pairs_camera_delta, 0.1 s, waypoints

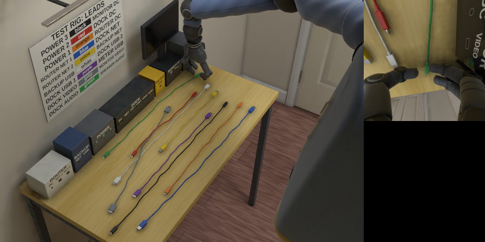R 72 -209 2164, 11 59 80, -67 -55 50, 27, tips 0 -25 158, 15 18 159, -15 32 160. Base. Camera 1370, 0 -72 -69

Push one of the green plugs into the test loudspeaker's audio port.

position x=-7 y=+6 z=+8 rotation rx=-1.7 ry=+1.7 rz=-1.5 grip=+5 thumb thumb_x=+0 thumb_y=+1 thumb_z=+1 index index_x=+0 index_y=+9 index_z=+1 middle middle_x=+0 middle_y=+0 middle_z=+1 | base forward=+0 left=+0 turn_left=+0.1
